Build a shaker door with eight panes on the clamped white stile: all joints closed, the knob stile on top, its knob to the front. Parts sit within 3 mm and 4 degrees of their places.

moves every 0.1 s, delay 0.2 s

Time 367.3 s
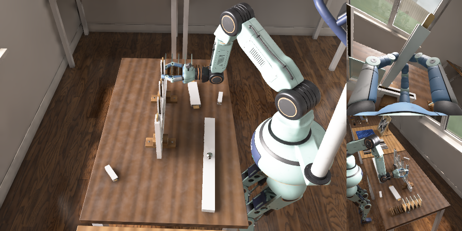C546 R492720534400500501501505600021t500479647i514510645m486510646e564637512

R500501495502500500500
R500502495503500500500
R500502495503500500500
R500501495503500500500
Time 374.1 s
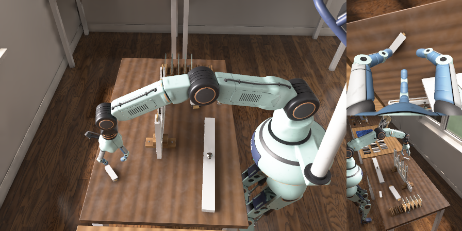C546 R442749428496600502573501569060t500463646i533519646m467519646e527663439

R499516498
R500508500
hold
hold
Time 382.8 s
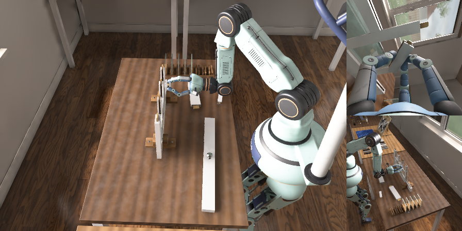C546 R500720517400497505505426567013t500473648i507505648m492505647e561636508

hold
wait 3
R499500500
R496500501501499501500
R495500502502498502500
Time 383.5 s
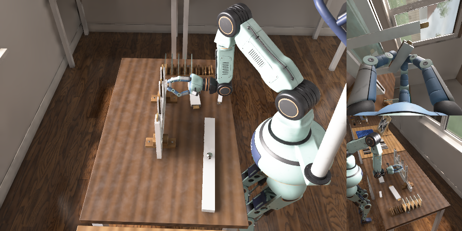C546 R500720517400497505505426568013t500473648i507505648m492505647e560636508

R495500502
R495500501501499501500
R495500500
R495500500
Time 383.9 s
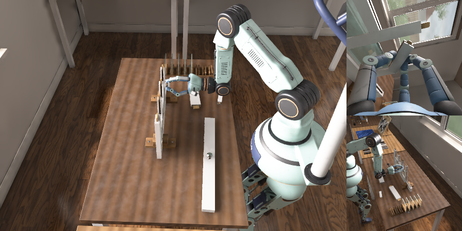C546 R498720518400495503505425566013t500473648i507505648m492505647e560637508

R495500500
R495500500
R495500500
R495499500
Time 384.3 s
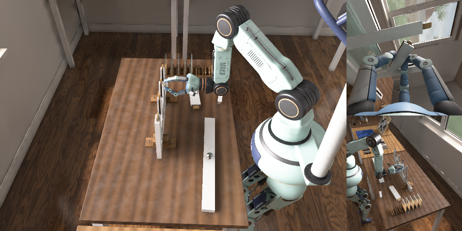C546 R496720518400495502505425566013t500473648i507505648m492505647e559637507

R495500500
R495500500
R495500501
R496500500505500500500
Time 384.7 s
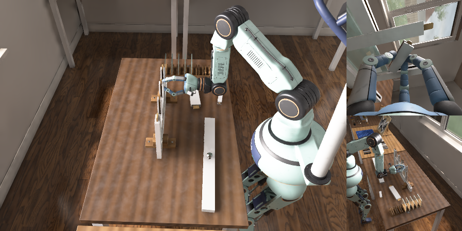C546 R494720518400495502505425566013t500473648i507505648m492505647e558638507

R498500499513500499500
R500500499517500499500
R500499499519500500500
R500500498519500500500
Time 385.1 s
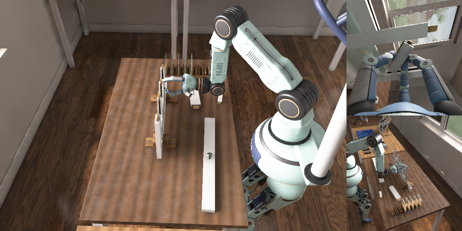C546 R492720518400495502505417556013t500473648i507505648m492505647e558637506

R500501498519500499500
R500502498519500499500
R500502498519500499500
R500502498519500499500
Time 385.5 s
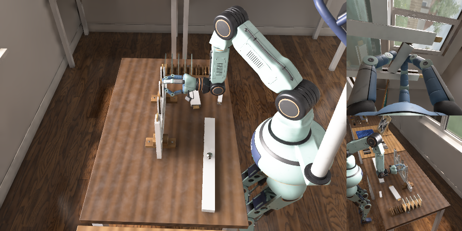C546 R492720517400495500505405530013t500473648i507505648m492505647e557638506

R500502498519500499500
R500502499515500500500
R500501499507500500500
hold
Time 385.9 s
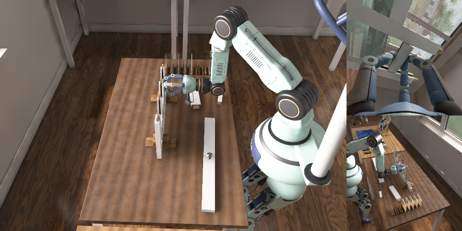C546 R492721516400496499504400502013t500473648i507505648m492505647e557638506

R500500500
R500500501500500500500
Rt500487499i504502499m498501499
R500500500t500489498i507503500m497501499
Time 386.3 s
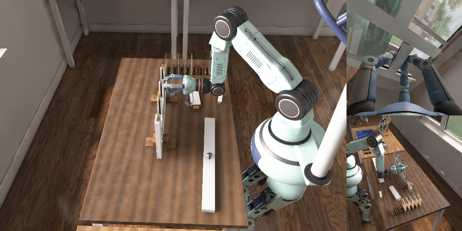C546 R492721516400496499504400499013t500473648i507505648m492505647e557638506

Rt500490498i507503500m496502499
Rt500492499i502501500m498502500
Rt500496501i497499500m500500501
Rt500498503m502499501
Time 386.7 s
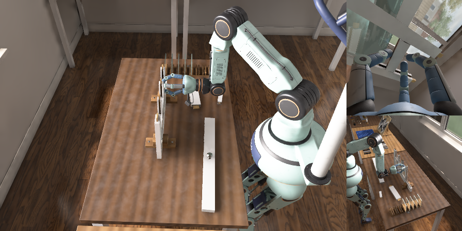C546 R492721516400496499504400499027t500461646i513507647m490506646e557638506

Rt500501504
Rt500502503i498499499
Rt500503502
Rt500503500
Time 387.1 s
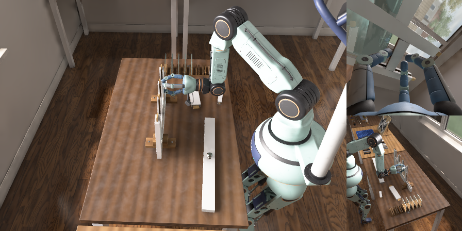C546 R492721516400496499504400499023t500462650i509505647m491505647e557638506

Rt500500498
hold
Rt500498498
Rt500498499
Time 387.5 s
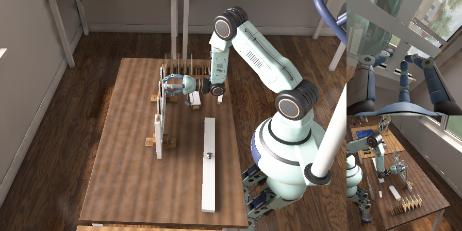C546 R492721516400496499504400499022t500463648i509505646m491505647e557638506

Rt500498499
hold
hold
R501500500500500499500
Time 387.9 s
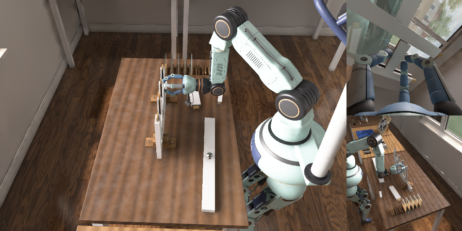C546 R492721516400496499504400499022t500462647i509505646m491505647e557638506

R504500499500501498500t500500501
R506499498499502498500
R507498498499502498500t500501501
R505501499500501498500
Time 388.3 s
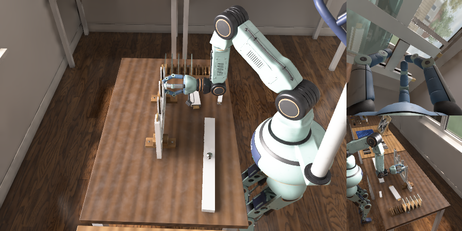C546 R494721516400498501502400499023t500461648i509505646m491505647e558637506

R502505500
R500509500
R500510500
R500510500
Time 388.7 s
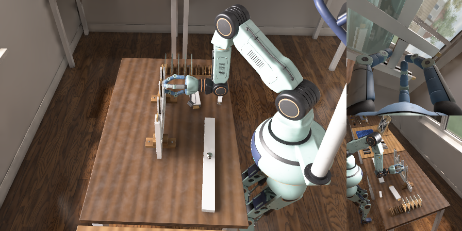C546 R495723516400500502500400499022t500462648i509505646m491505647e558637506

R500509500
R500507500
R500505500
R502504500t500501499
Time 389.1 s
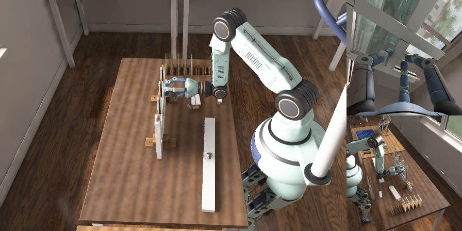C546 R495726516400500502500400499022t500462648i509505646m491505647e557641508

R505502500
R511500499t500501499
R517499499t500501499
R515500500
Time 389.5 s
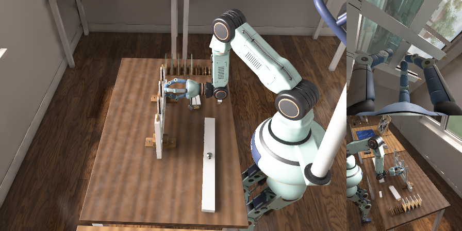C546 R499727515400500502500400499022t500463647i509505646m491505647e557642509

Rt500501500
R501500500
hold
Rt500501500i502501500m498502500
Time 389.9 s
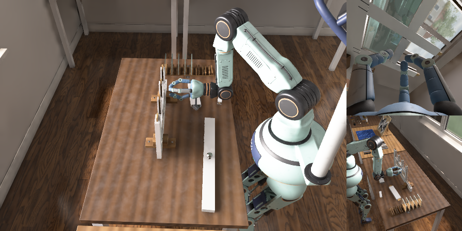C546 R501727515400500502500400499021t500464647i509505646m491505647e559642511

R501501506501502498500t500512500i508505500m492505500
R503502514504504496500t500512500
R507502526508507493500t500512500
R511504539512510489500t500500499i500500499m500500499
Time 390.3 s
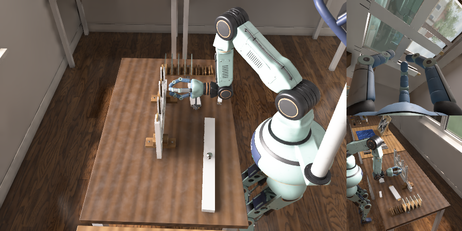C546 R502728518400503505497400496023t500473647i514508646m486508646e560640511

R512504551516513484500t500502498i493496497m507496497
R512504559517514481500t500503499i498499499m502499499
R510503562517513479500t500508498i495497497m505497497
R508502563516513478500t500512496i490494494m510494494
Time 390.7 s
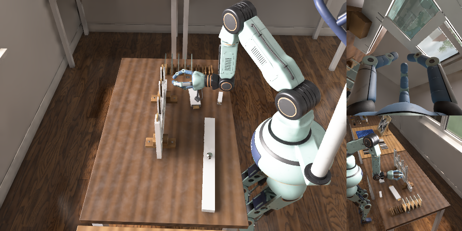C546 R507730540405520524474406477017t500478645i512507645m488507645e568633512

R505502564514513476500t500512495i487492492m513492492
R503502564512512475500t500507498i492495496m508495496
R503501561508512475500t500493505i510507506m490507506
R503499562505513473500t500492505
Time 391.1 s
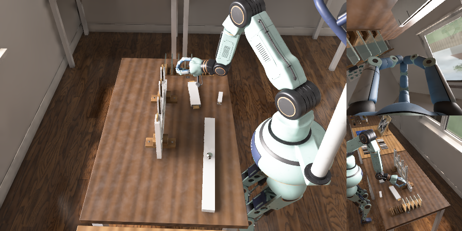C546 R509732568422542546441427466000t500489642i506502641m494502641e572626509

R505497555500513472500m491507504
R509495546495513472500
R513495537490513473500
R515496530486513474500
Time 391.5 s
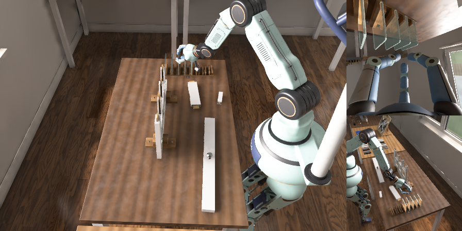C546 R514732595458570558410462481021t500481647i516509647m484509646e571625508

R517497527483513476500
R519499524479512479500
R517504516477508484500
R515507511475505489500
